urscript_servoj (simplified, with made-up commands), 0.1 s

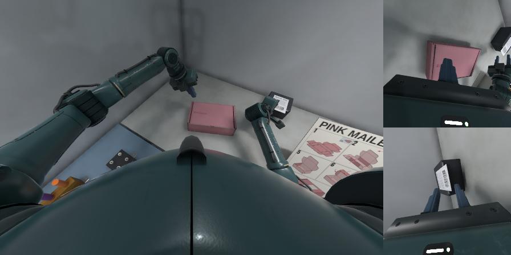R joints 12 15 -11 97 -41 -78 145, 527 -395 103, 52 -73 -45, -41 25 -88, 36. L joints 66 14 -66 66 76 -73 35, 575 -9 150, 9 -45 -89, -18 -88 43, 0. Torso joints 453. Base. Head 0 56. Camera 100 0 569, 56 0 -83, 0 -100 0
right: servoj([0.2045, 0.2540, -0.1931, 1.6864, -0.7088, -1.3529, 2.5284])
right: rq_move(172)
left: servoj([1.1560, 0.2421, -1.1441, 1.1520, 1.3342, -1.2757, 0.6071])
left: rq_move(255)
set_torso([0.453])
set_base([0.000, 0.000, 0.0000])
set_head([0.0002, 0.9767])

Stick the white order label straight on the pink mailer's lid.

right: servoj([0.1873, 0.2767, -0.1727, 1.6092, -0.7360, -1.2569, 2.6130])
set_base([0.000, 0.000, -0.0001])
